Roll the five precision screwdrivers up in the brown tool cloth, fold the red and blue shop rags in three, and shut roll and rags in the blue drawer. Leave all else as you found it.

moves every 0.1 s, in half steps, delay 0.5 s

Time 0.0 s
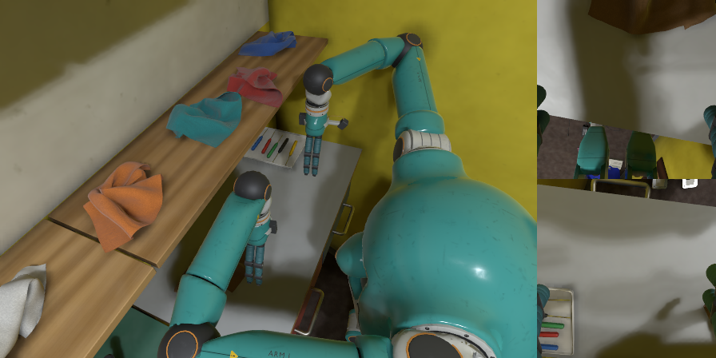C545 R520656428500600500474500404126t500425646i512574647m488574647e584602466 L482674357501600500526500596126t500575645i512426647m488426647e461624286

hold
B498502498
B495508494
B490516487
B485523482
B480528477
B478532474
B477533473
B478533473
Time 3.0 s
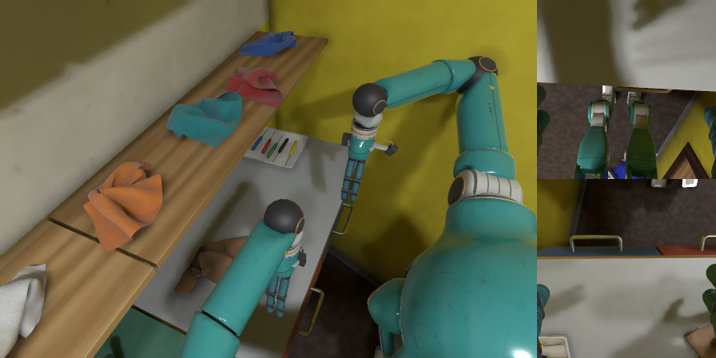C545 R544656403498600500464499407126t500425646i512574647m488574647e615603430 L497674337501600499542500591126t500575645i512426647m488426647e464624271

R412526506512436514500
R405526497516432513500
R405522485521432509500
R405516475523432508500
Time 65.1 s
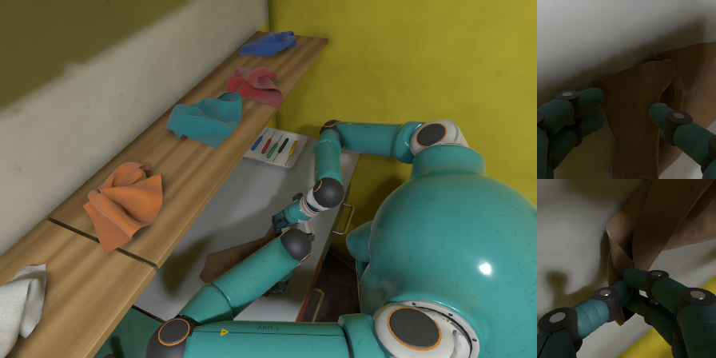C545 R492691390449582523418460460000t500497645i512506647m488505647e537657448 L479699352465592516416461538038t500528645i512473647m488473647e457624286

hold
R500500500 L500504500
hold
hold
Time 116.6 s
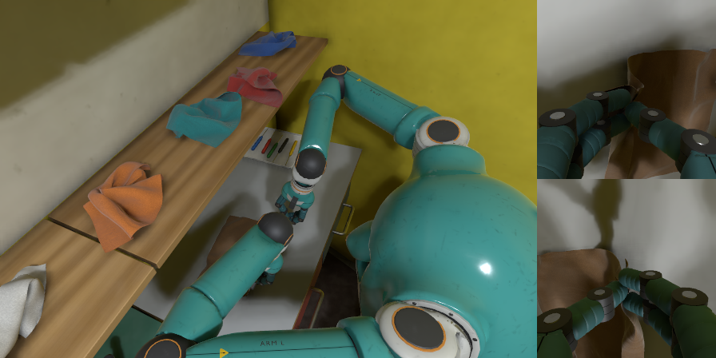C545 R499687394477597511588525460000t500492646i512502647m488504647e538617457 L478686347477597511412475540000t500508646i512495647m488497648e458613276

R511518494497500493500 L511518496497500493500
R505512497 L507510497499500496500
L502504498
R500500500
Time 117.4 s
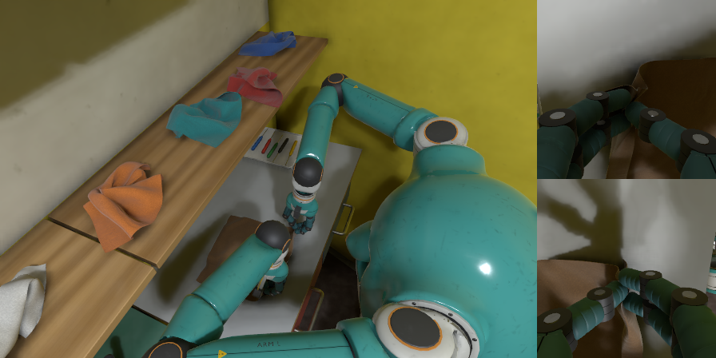C545 R505695391489599505590512459000t500492646i512502647m488504647e538623457 L483695345489599505410488541000t500508646i512495647m488497648e457619277

R495520503 L496520501502500502500
R495524503 L494524501
R493524505 L491526503
R489522506 L487524504
R487522508e498506498 L485522506e499506504
R487522508 L485522506
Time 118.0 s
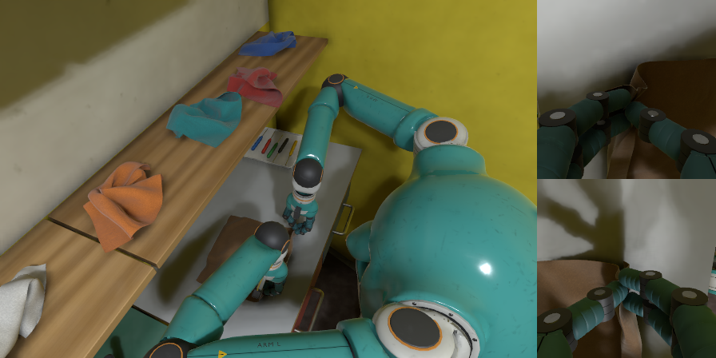C545 R505696391489599505590512459000t500492646i512502647m488504647e538624457 L483696345489599505410488541000t500508646i512495647m488497648e457620277

R489518504 L489516504
R491512503500500502500 L493512503
R496504501
L498506500
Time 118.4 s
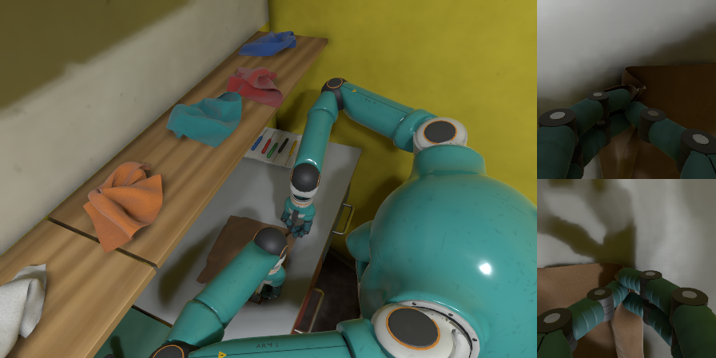C545 R503701393489599505590512459000t500492646i512502647m488504647e538627457 L481702345488599505410487541000t500508646i512495647m488497648e457623277

R500504502
hold
Ri500494497 Lt500492497m500507497
R502504500t500502498i500501499m500500499 L502504498t500498498i500500499m500500498
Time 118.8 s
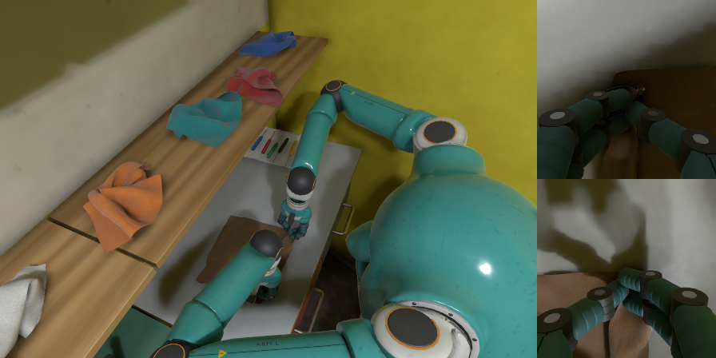C545 R501705394488599505590513459000t500492646i512502647m488504647e538628457 L479705346488599506410487541000t500508646i512495647m488497648e457624278

R506504499t500490499i500514500m500513500 L505504497t500510500i500488500m500487500
R508502499t500482500i500517500m500521500 L507504495t500519500i500482500m500483499
R509500497t500481500i500524500m500521500 L509502495t500519500i500479500m500480500
R511500498t500489500i500523500m500520500 L509502493t500511500i500480501m500480500
R511502498i500520500m500516500 L509502493i500483501m500483500
R511502498i500515501m500512500 L509502493i500486501m500486500
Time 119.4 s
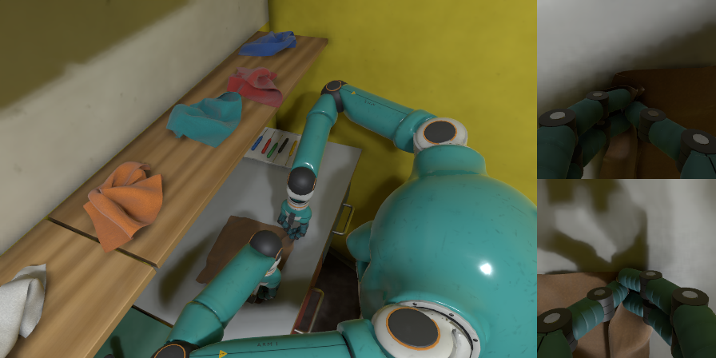C545 R501705394488599505590513459000t500492646i512502647m488504647e538628457 L479705346488599506410487541000t500508646i512495647m488496647e457624278

R511504498i500511501m500508501 L509504495i500489501m500490501
R511504498i500508502 L509504493
R511504498i500506502m500503501 L509504493
R511504498i500504502m500501501 L507504493i500495502m500497502
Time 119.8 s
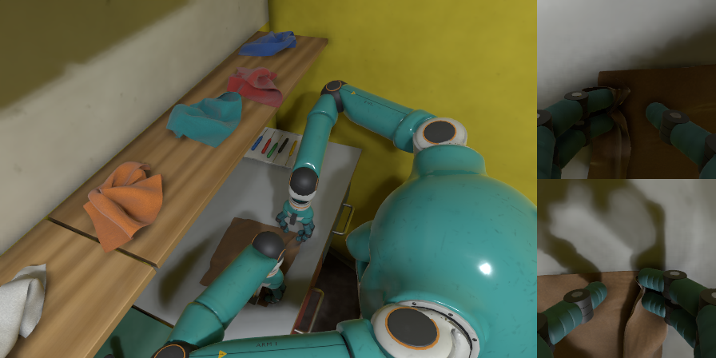C545 R502705393488599505590513459031t500473645i512521645m488522646e538628457 L480705346488599506410487541030t500526646i512479645m488479646e457625278

R511504498i500503503m500500502 L507504493i500497502m500498502
R511504498i500502503m500499502 L509504493m500499502
R511504498m500499502 L509504493i500498502m500499502
R511504498i500503502m500499501 L509504493i500498502m500499501
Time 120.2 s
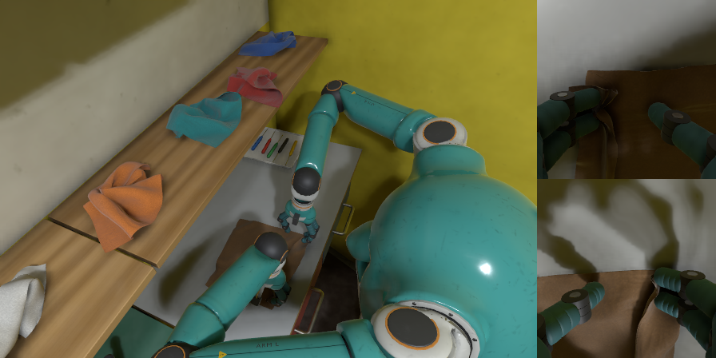C545 R504705393488599505590513459041t500473645i512531645m488531645e538628457 L482705345488599506410487541040t500527646i512470645m488469645e457625277

R511506498m500499501 L507504493i500498502m500499501
R511506498 L507504493i500498502
R511504498 L507504495
R508504499i500505502m500501500 Lm500499501
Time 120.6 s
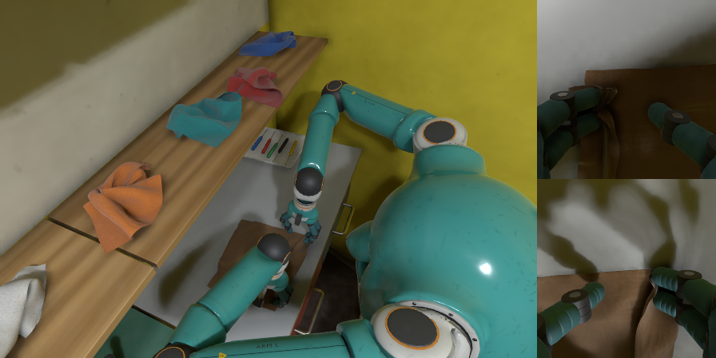C545 R505704392488599505590513459039t500473645i512528646m488530647e538628457 L483704344488599506410487541040t500527646i512471646m488471646e457625277

L505504497
hold
hold
R500506502497500491500 L498506500497500493500
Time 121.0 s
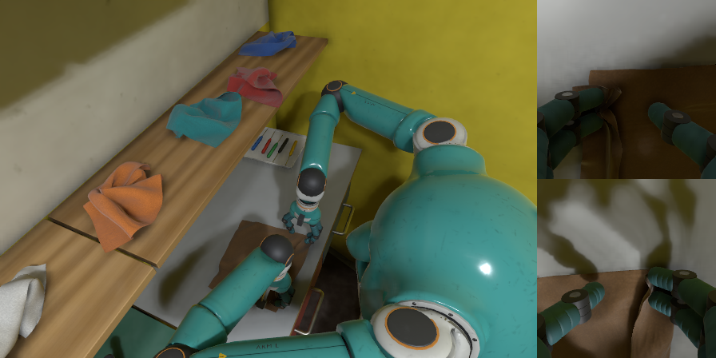C545 R507704391488599505590513459036t500473645i512526647m488526647e538628457 L485704343488599506410487541037t500527646i512474647m488473647e457625277

R498508502494500485500i500506501m500501499 L498508500492500485500i500495501
R498508502493500483500 L496510501491500480500m500498500
R498508502492500485500 L496510501491500482500
R500508502496500489500m500499500 L498508500496500489500
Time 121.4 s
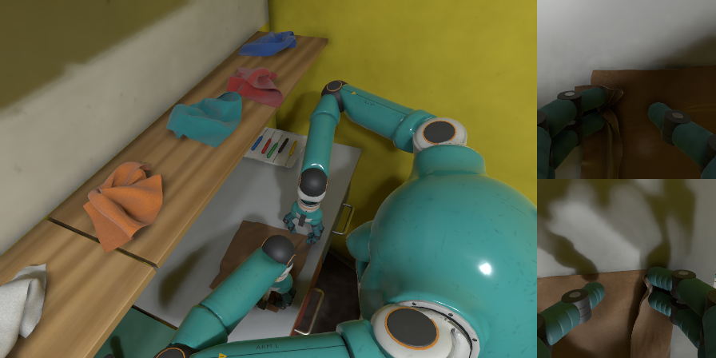C545 R508704391488599505590513459036t500473645i512525647m488526647e538628457 L485704342488599506410487541036t500527646i512475647m488474647e457625277

hold
R502504500
hold
Rt500495500i500510501m500505500 Lt500504500i500491501m500495500
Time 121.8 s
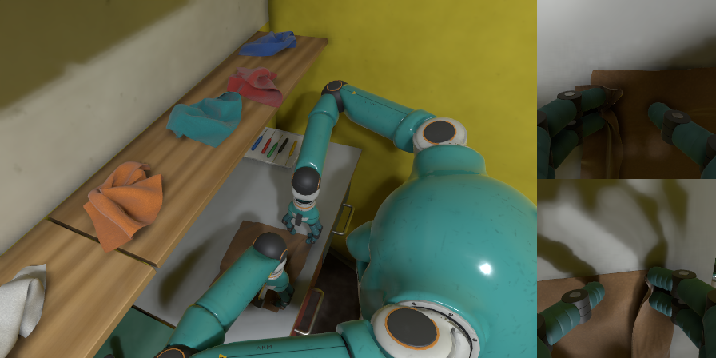C545 R507705391496600502591504458036t500473645i512526647m488527646e538628457 L485705343497600501409497542036t500527646i512474647m488474647e457625277

R504504499t500488500i500517500m500510500 L505506497t500511500i500483500m500487500
R506504499t500487500i500518500 L507506497t500510500i500482500m500486500
R509504497t500492500i500515500m500506500 L507506495i500484499m500488499
R508504499t500495500 L507506495i500489500m500492500
R508504499t500499500i500502500m500499500 L507504495i500493500m500495500
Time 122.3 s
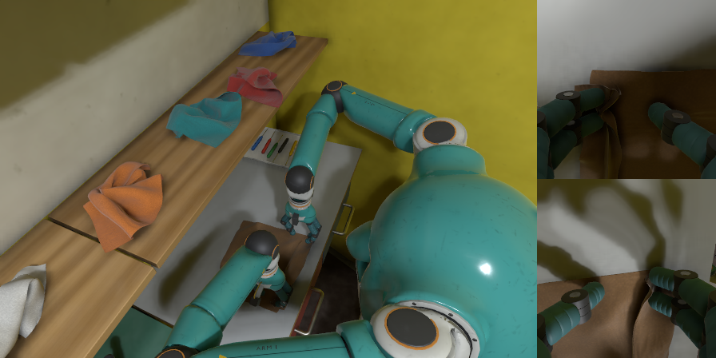C545 R507705391501600500591499458037t500473645i512527647m488526646e538629457 L485705343502600499409502542037t500527646i512474647m488473647e457625277

R507504497t500507500i500493500m500495500 L507504495t500496499i500502500m500502500
R509502497t500514498i500488499m500491499 L507504495t500490499i500510500m500509500
R509502497t500517497i500485499m500489498 L509504495t500484497i500515499m500514499e499496504
Rt500512498m500490499 Lt500486497i500514499m500513499
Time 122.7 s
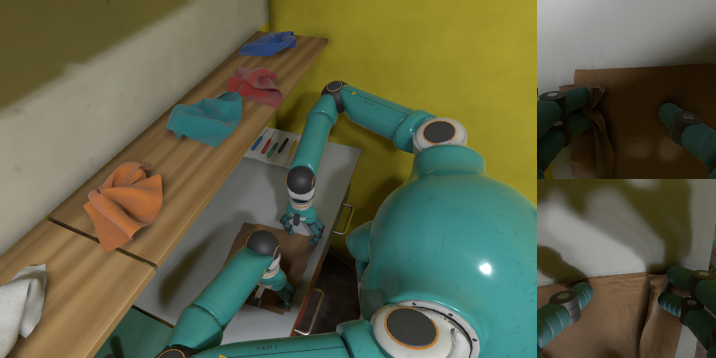C545 R508705391501600500591499458060t500462645i512543647m488535646e538629457 L486705342502600500409502542059t500537646i512460646m488461646e457626277

Rt500505500 Lt500492498i500510499
Ri500496500 Lt500497500i500506500m500505500
Rt500500501 Lt500500502i500503501
Rt500499501m500499501 Lt500501502i500501501
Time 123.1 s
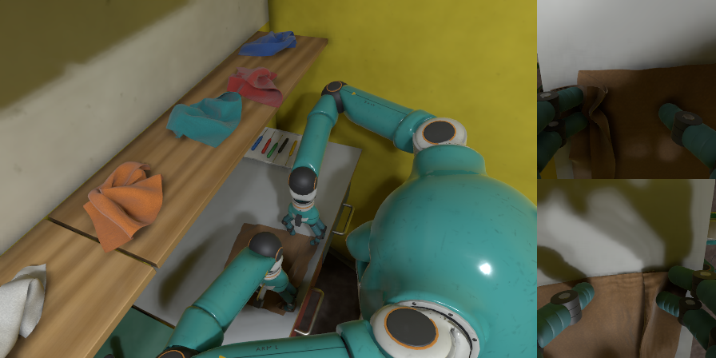C545 R509705390501600500591499458052t500467645i512540646m488531646e538629457 L487706342502600500409502542058t500534645i512458646m488461646e457626276

Ri500500501m500500501 Lt500502501m500500501
R500492500t500496501i500502501m500503501 L498494500t500504501i500498501m500498501
R500480500t500490501i500505501m500510501 L498486500t500510501i500494501m500493501
R498468502t500486501i500508500m500515501 L500472500t500514501i500491501m500490501
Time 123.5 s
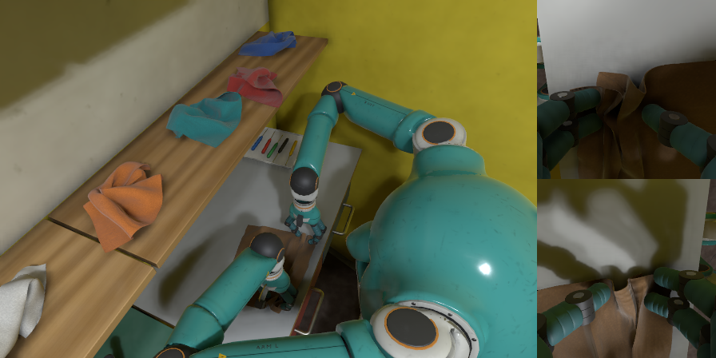C545 R510706390501600500591499458031t500478643i512530646m488522645e538629457 L487706341502600500409502542032t500521643i512472645m488473645e457625277

R493458503500500502500t500488501i500507500m500513500 L500464500t500513500i500492500m500491500
R486456510503500507500 L498460500500500502500t500508500i500495500
R479462517505500509500t500497500 L494460499501500504500
R473464518504500511500 L494460499501500506500
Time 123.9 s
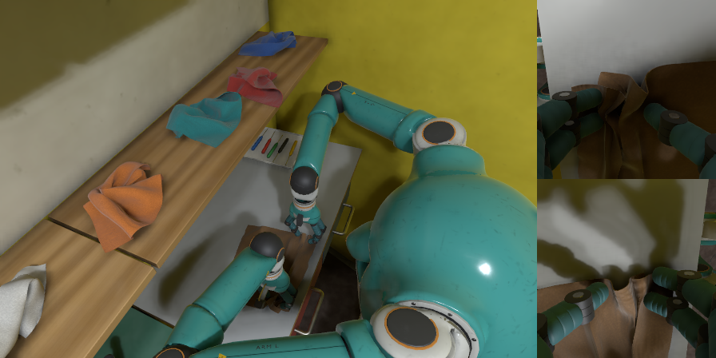C545 R510704390501600500591499458034t500475645i512530646m488523646e538629457 L487705341502600500409502542036t500524645i512471646m488472646e457625277

R473464520504500511500 L494460499503500507500
R473464520506500511500e508468503 L494460499503500507500
R473464518506500511500 L492460499503500507500
R473462518504500511500 L492460499503500507500
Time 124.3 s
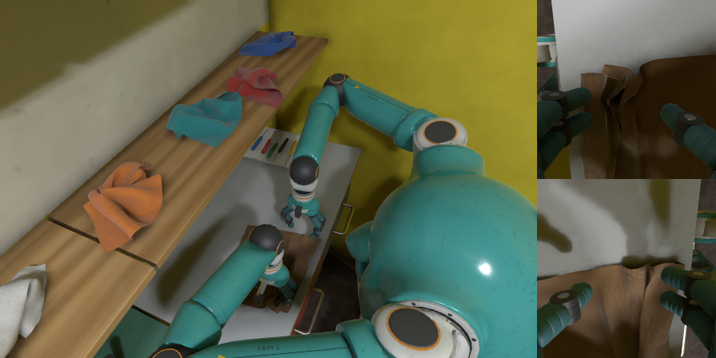C545 R508696392498600501591502458058t500462646i512537647m488537647e539624458 L487697341501600500409501542058t500538645i512463646m488463647e457621276

R473464518504500511500 L494462499503500507500
R477470517505500509500 L494468499
R484480512503500507500 L496476499501500504500e505478497
R491490507 L498488500
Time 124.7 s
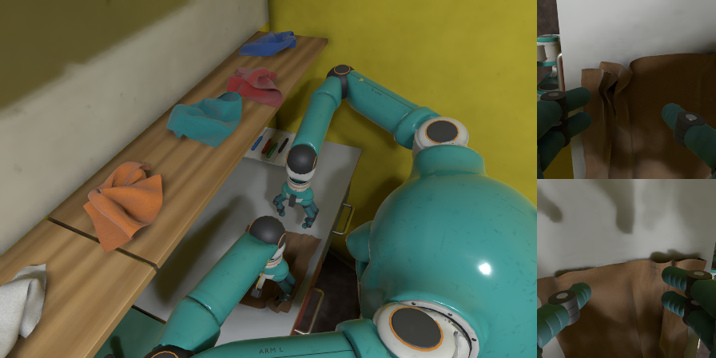C545 R502688396490599505590511459059t500461646i512537647m488537646e541618459 L485688341496600502409495542059t500539645i512463646m488462646e458615274

R498496502 L500496500
hold
hold
hold
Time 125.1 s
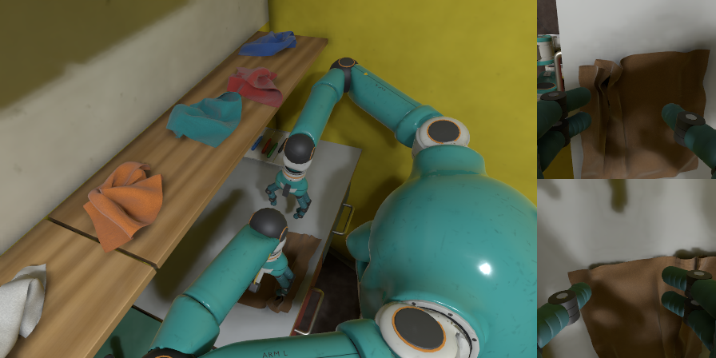C545 R496681400483598508589519459059t500461646i512537647m488537646e543613460 L484681341492600504409491541059t500539645i512463646m488462646e459610272

Le496520497
Le492546497
Le492560497
Le494564499
Le498564502
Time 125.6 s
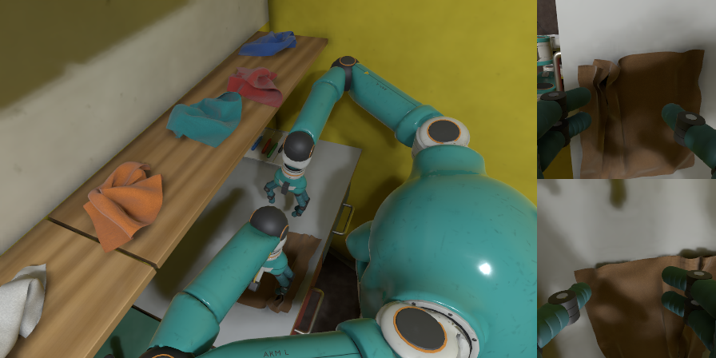C545 R496680400482598508589520459059t500461646i512537647m488537646e543612460 L484680341491599504410490541059t500539645i512463646m488462646e459608272

Le499566504
Le501566506
Le503560507
hold
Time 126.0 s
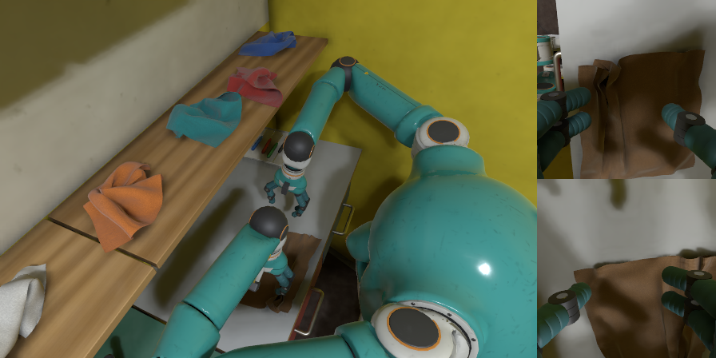C545 R496680400482598508589520459059t500461646i512537647m488537646e543612460 L484680341491600504410490541059t500539645i512463646m488462646e458616271

hold
hold
hold
R503504494500508498500t500498500i500503500m500502500 L495504505500506500500t500503500i500497500m500497500
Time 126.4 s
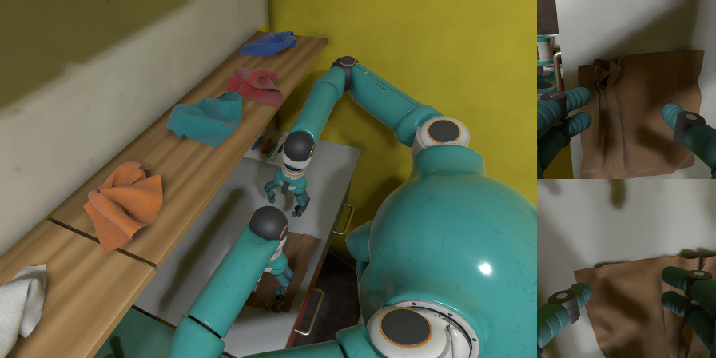C545 R496680400482598508589520459059t500461646i512537647m488537646e543612460 L484680341491600504410490542059t500539645i512463646m488462646e458630272

R506506487498516498500t500489500i500511500m500511500 L490508511498514502500t500511500i500489500m500489500
R507508479496526497500t500481500i500519500m500519500 L488512514497524504500t500519500i500481500m500481500
R510508473495532495500t500476500i500524500m500522500 L485512518497530504500t500522500i500478500m500478500
R513510470493534493500t500481500i500521500m500521500 L485514520497532504500i500483500m500484500
R513510472493534495500t500488500 L485514520497532504500t500509500
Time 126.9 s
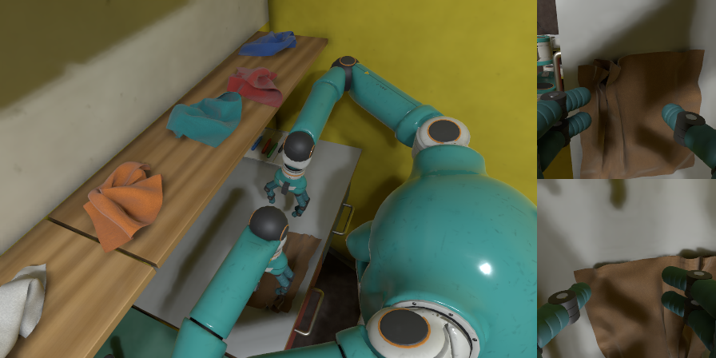C545 R496680400482598508589520459059t500461646i512537647m488537646e543612460 L484680341491599504410490542059t500539645i512463646m488462646e458634272

R513510472493536495500t500494499 L483514520497532504500
R513510472493534495500 L483514520497530504500
R513510472495534493500 L483514520497532504500
R513510472495534493500 L485514520497532504500
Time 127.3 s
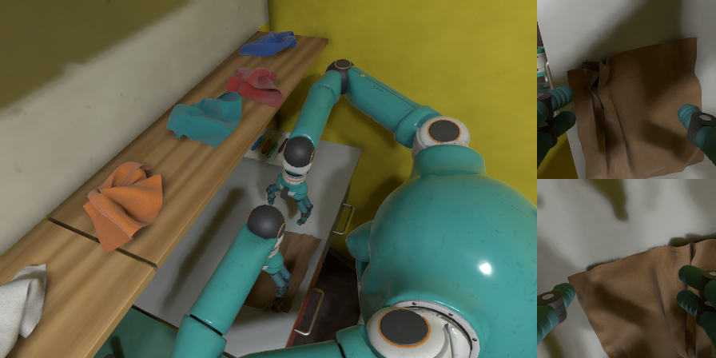C545 R498681396486599508581516444095t500443646i512555647m488555647e539614457 L481682344490599504417489555094t500556646i512445647m488445647e458635274

R513510472493534495500 L485514520497532504500
R513510472493534495500 L483514520497532504500
R513510472493534495500e486506488 L483514520497530504500
R513512472493536495500 L485514520497530504500
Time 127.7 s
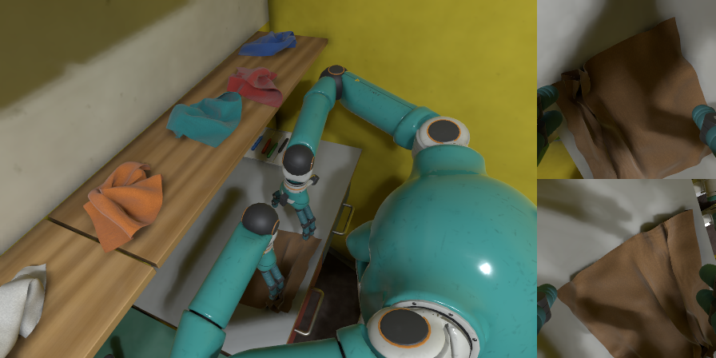C545 R500684390491599506564510424120t500431645i512568647m488568647e535616454 L477685348488599504433489573112t500565646i512436647m488437647e458636276

R511514471497536495500 L484514524496532499500
R507516467498534498500 L483514530494532497500
R505518466498534500500 L485516532495530495500
R505520466498536500500 L485516530495530495500
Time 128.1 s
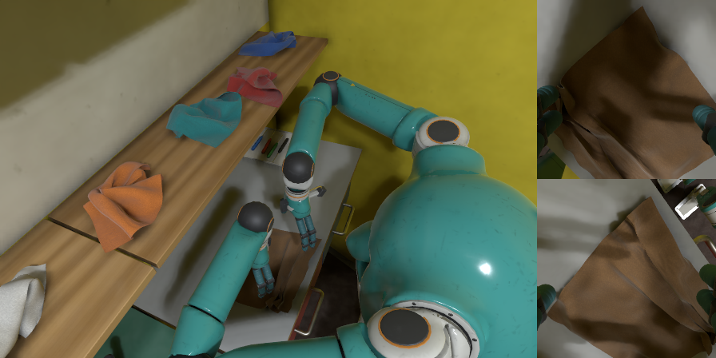C545 R503686384497600503544504410120t500431645i512568647m488568647e531619451 L474688352487599505453489587112t500565646i512436647m488437647e458636279

R505520466500536500500 L487516530495532495500
R503520468500536500500 L487514532495532495500
R503520468500536500500 L485514532495530495500
R503520466500536500500 L483516530497530495500
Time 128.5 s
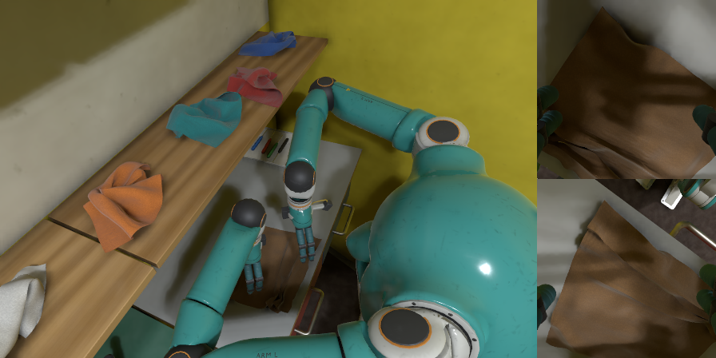C545 R505689377500600501519501402120t500431645i512568647m488568647e527621448 L470691358489599505474492596112t500565646i512436647m488437647e457637283

R505520466498536500500 L485516530497532495500
R505520468498534500500 L487514530495530495500
R504516474500526500500 L488510524495524495500
R503510482500518500500 L491508517496516497500
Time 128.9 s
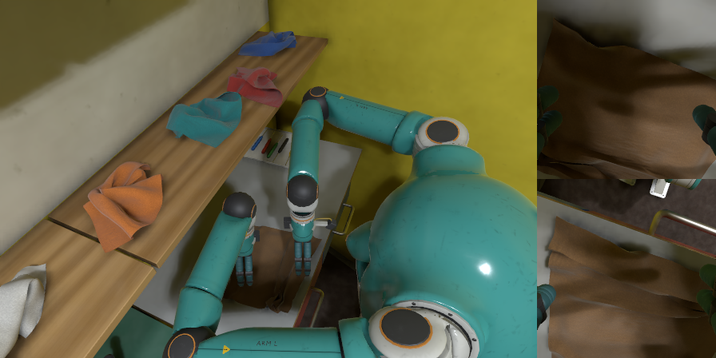C545 R507693370500600500492500400120t500431645i512568647m488568647e523625442 L468695364494600503497497600112t500565646i512436647m488437647e458638289

R502504490500510500500 L497504508500508500500
L500502502
hold
L500500500500500500500
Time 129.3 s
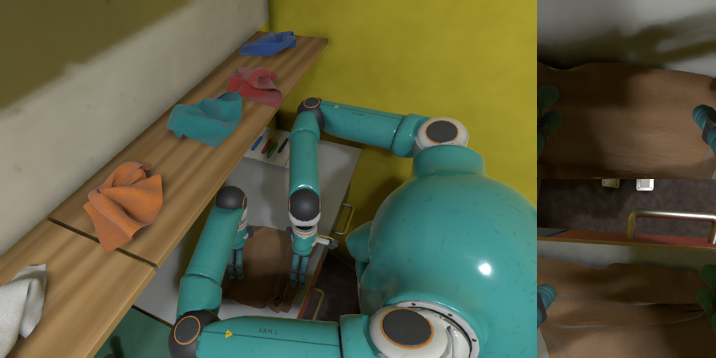C545 R507697363500600500466499406120t500431645i512568647m488568647e519629436 L464698371498600501519500598112t500565646i512436647m488437647e459638296

L500500500
R500506500 L500504500
R498512500500498500500 L500510500
R498518502 L502516500
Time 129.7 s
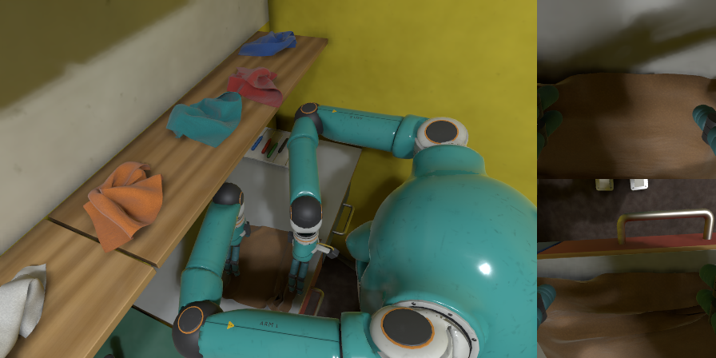C545 R508699360500600500458500409120t500431645i512568647m488568647e517631434 L463699373499600500527501596112t500565646i512436647m488437647e459639299

R498520502498496500500 L502520500498500500500
R498522502 L500522498
R498520502498496502500 L500522498
R498516500 L502516500
R498512500 L502510500500500502500
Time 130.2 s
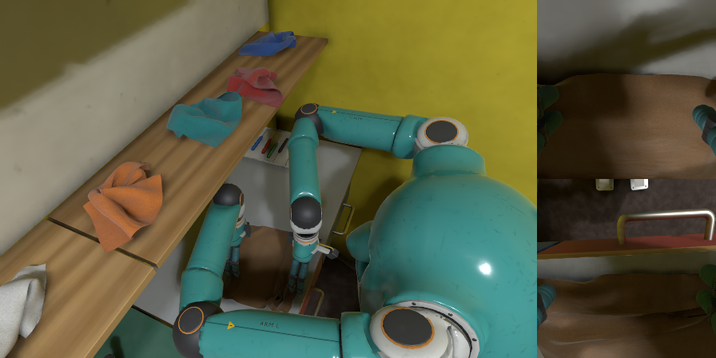C545 R508700360500600500459500409120t500431645i512568647m488568647e517632434 L463700373500600500527501596112t500565646i512436647m488437647e459639299

L500506500
R500504500
Rt500501501
hold
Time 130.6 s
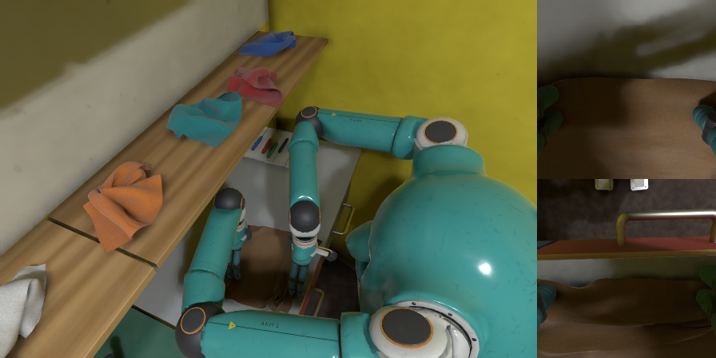C545 R507704361500600499461499408120t500431645i512568647m488568647e518635435 L463704373500600499527501596112t500565646i512436647m488437647e460641299

hold
L500502500t500499500
L500504500
Rt500502501 L500504500498500500500
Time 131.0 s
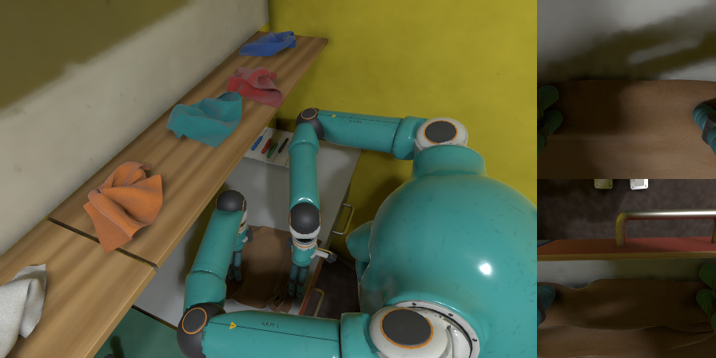C545 R507705360499600499462499408121t500430645i512568647m488568647e518635434 L464706373499600499527502596112t500565646i512436647m488437647e460642299

L500502500t500499500
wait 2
L497502506498502500500
L493502509498504500500
Rt500502501 L488502514498504500500
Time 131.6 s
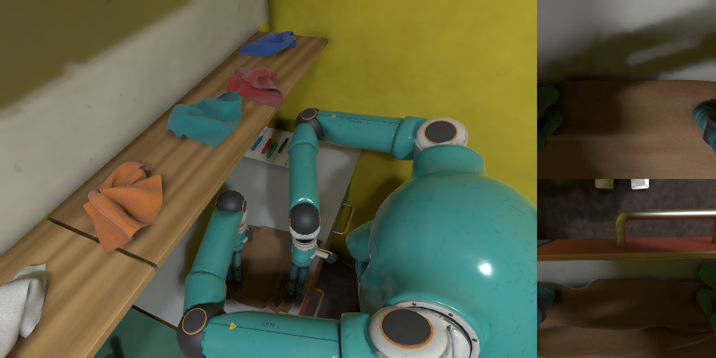C545 R507705360499600499462499408121t500430645i512568647m488568647e518635434 L464706373499600499527501596112t500566645i512436647m488437647e460642299

L485502518500504500500
Rt500503501 L486502522500506502500
L486502522498506502500
Rt500503500 L485502520498506500500
L485502520498506500500
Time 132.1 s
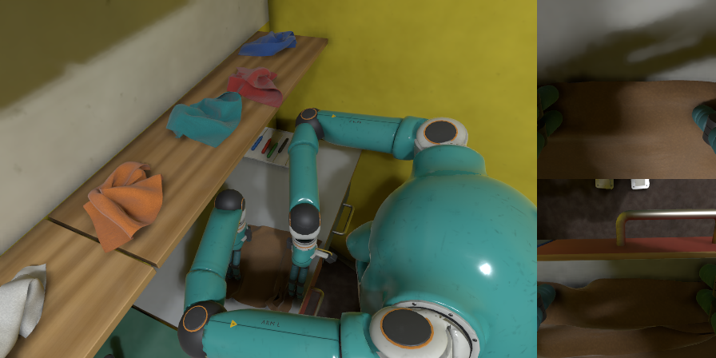C545 R507705360499600499462499408121t500430646i512568647m488568647e518635434 L463706374500600498528502596112t500565645i512436647m488437647e460642300

L485502520500506500500
L484502522500506502500
L484502522498506502500
Rt500503501 L487502520498506500500
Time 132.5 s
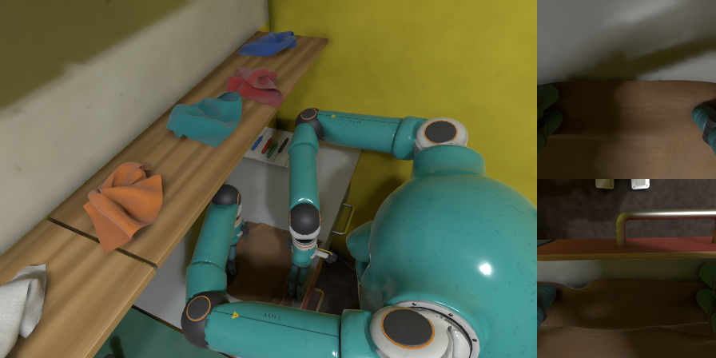C545 R507705360500600500462499408121t500431646i512568647m488568647e518635434 L460706378499600498532502595111t500565645i512436647m488437647e461642304

L487502520500506500500t500500501
L485502520500504500500
L487502516498504502500
Rt500503502 L492502513
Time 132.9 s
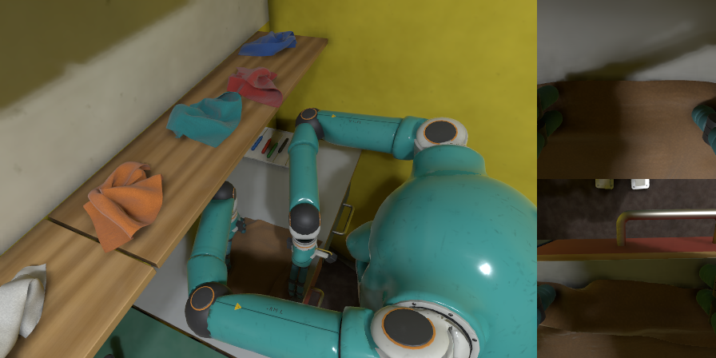C545 R507706360500600499462499408121t500431645i512568647m488568647e518635434 L457706383499600499537502593111t500565645i512436647m488437647e462641309

hold
L498504502500500500500
hold
Lt500501500
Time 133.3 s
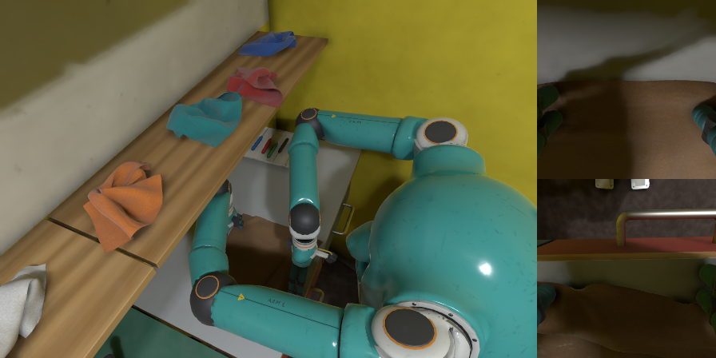C545 R507706360499600499462499408121t500431645i512568647m488568647e518635434 L454706387500600499541501591112t500565646i512436647m488437647e464640313

R500502502498500500500
R498496500500502498500
R496490499504504499500 Lt500500499
R486484500507504497500t500501500
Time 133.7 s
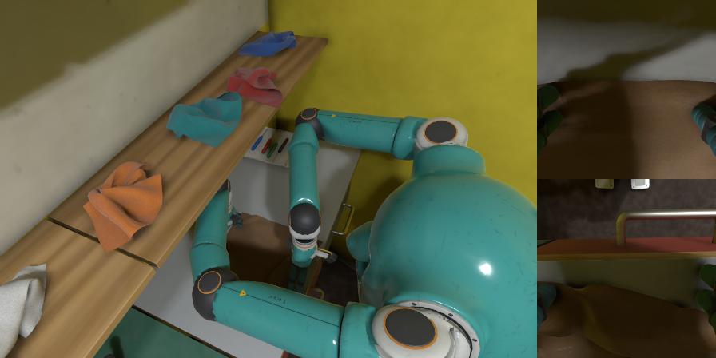C545 R507705360499600500462499408121t500431646i512568647m488568647e518635434 L453706388499600499542501591112t500565646i512436647m488437647e464640315

R476482500507504497500t500499499
R465486503504504499500t500498499e492480489
R459494506
R459502506
